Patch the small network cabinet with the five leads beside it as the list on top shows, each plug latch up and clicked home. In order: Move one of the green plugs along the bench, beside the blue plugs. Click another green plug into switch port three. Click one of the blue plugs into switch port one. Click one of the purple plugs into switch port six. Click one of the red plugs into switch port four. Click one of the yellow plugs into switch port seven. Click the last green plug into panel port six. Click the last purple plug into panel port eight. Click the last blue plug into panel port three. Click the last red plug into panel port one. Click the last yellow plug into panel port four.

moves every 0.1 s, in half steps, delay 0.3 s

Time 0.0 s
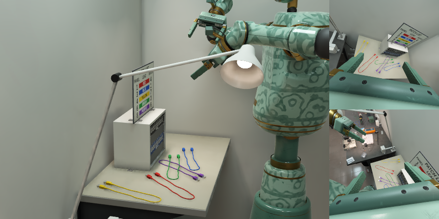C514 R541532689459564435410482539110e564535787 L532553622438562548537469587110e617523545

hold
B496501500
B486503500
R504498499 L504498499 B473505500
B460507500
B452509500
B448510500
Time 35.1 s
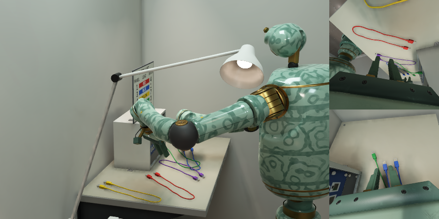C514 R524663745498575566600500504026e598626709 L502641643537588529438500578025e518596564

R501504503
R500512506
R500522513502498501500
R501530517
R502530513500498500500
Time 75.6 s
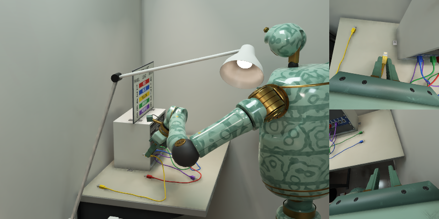C514 R607641770431571514520500598025e709568754 L488647665447582522538500592013e520617584

L529496594500490500500
L527498596500492500500
L527500596501492503500
L529500594501494503500
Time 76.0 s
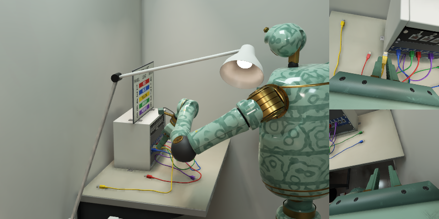C514 R607641770431571514520500598025e709568754 L497645684446582518531500595013e521620608

L532500593502496501500
L534502592502496501500
L532506591
L524512580502498501500
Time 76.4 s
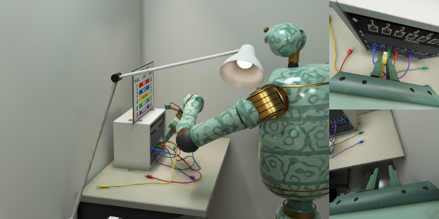C514 R607641770431571514520500598025e709568754 L503646705444582514526501597013e527618630

L514520566
R501498498 L501526547
L488528530
L480524514
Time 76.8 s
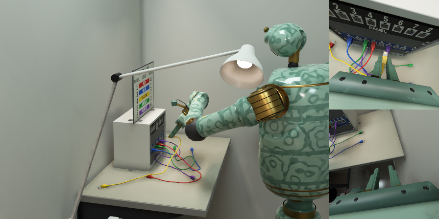C514 R607641770431571514520500598025e709568754 L509648724444582513523501597013e536613647

L479516506
L485510501
L491504501
hold
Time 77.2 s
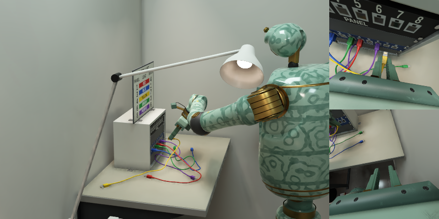C514 R608641770431571514520500598025e709568754 L507653730444582513523500597013e538611650

L500498500
hold
hold
hold
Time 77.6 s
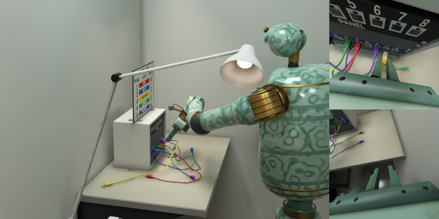C514 R608641770431571514520500598025e709568754 L505654730444582514523500597013e538611650

hold
hold
L496500501501498498500
L489500501
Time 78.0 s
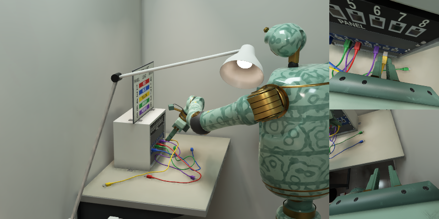C514 R608641770431571514520500598025e709568754 L505654730444582514523500597013e538611650

L487500502501500498500
L485500501
L487498502
L491498501
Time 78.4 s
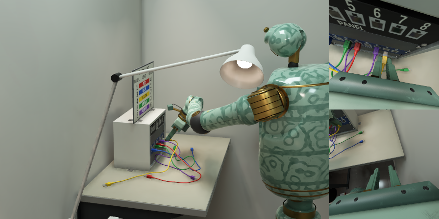C514 R608641770431571514520500598025e709568754 L504654731445582513523499597013e538610651

L494500500
hold
hold
L489500501
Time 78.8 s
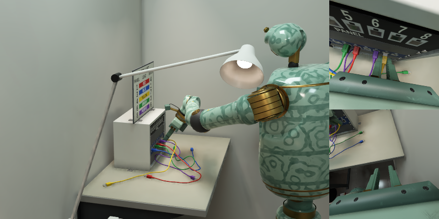C514 R608641770431571514520500598025e709568754 L502654731445583514523499597013e538609651

L484500503
L480500504
L478500503
L473500504
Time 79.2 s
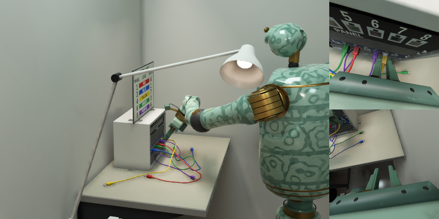C514 R608641770431571514520500598025e709568754 L501654731445583514523499597013e539608652

L469500504
hold
hold
hold
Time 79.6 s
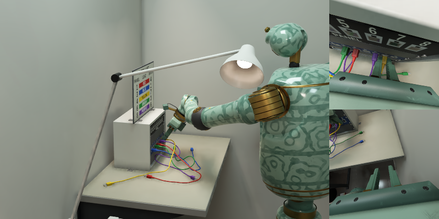C514 R608641770431571514520500598025e709568754 L499654732447583513523499597013e539607653

L484500503
L491500501
L498500499
L503498499
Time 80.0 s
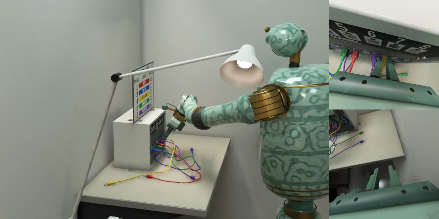C514 R608640770431571514520500598025e709568754 L499654732447584513523499597013e539607653

L504498499
hold
hold
L504498499500500500510
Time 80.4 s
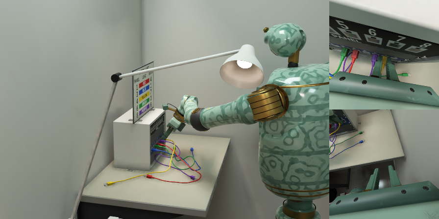C514 R607641770431571514520500598025e709568754 L499654732445583514523499597013e538608652

L504498499500500500504
hold
hold
hold
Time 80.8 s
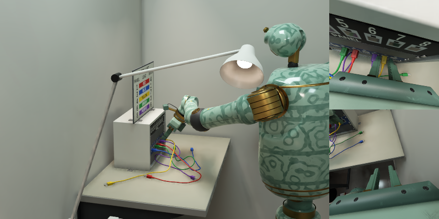C514 R607641770431571514520500598025e709568754 L500654732445582514523499597017e539608652

hold
hold
L503492499
L505484497
L511474493
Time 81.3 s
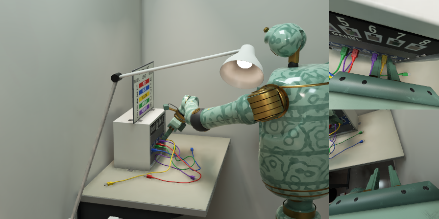C514 R608641770431571514520500598025e709568754 L500654732445582514523499597017e539608652

L517466487500500500503
L522464472499502497500
L524468455499504497504
L522480436499506497500
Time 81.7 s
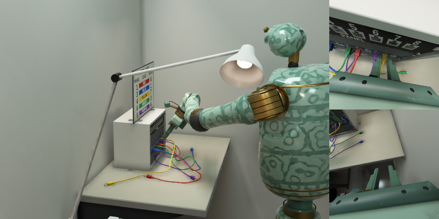C514 R607641770431571514520500598025e709568754 L502649730445582514523499597020e537608650

L517490419499508497500
L512498409497510497500
L507502403497510495500e465528410
L508502401497510495500
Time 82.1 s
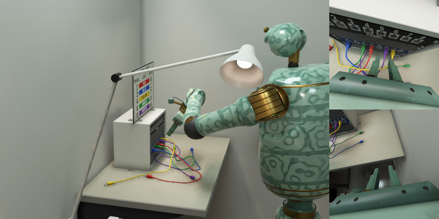C514 R607641770431571514520500598025e709568754 L507644717447583517528499596024e530615638

L508502401497512497503
L510504402495512496500
L509504404496510494500
L507502411497508495500
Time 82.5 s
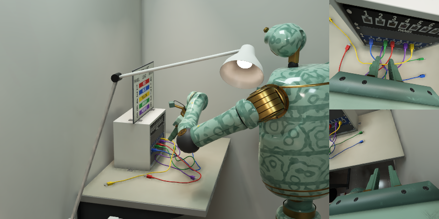C514 R607641770431571514520500598025e709568754 L509644696450584521536499593027e523621617

L506502426497508497500
L505502447497506497500
L503502467
L501500484498502499500
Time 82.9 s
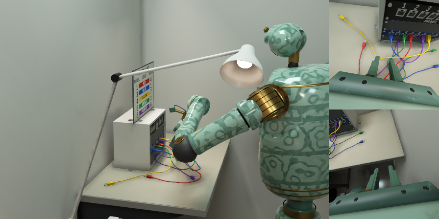C514 R608641770431571514520500598025e709568754 L511644677454586523543499590027e520621598

hold
hold
hold
hold
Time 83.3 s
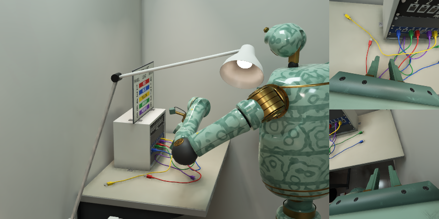C514 R608641770431571514520500598025e709568754 L511644672455586523545500589027e520620593

B500500501
B504502507
B510505519
B517508530
B521510538
B522511541
